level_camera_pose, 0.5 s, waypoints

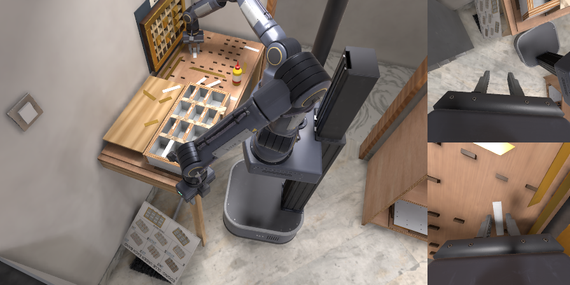R -124 1035 1327, 0 100 0, -100 0 -6, 31. L -61 827 364, 0 100 1, 72 -1 69, 40. Base. Camera 1879, -1 83 56, 100 2 0
R469759582500600500400500494031 L485707341500600501572499569040 B500500500

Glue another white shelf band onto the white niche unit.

R469759582500600500400500494013
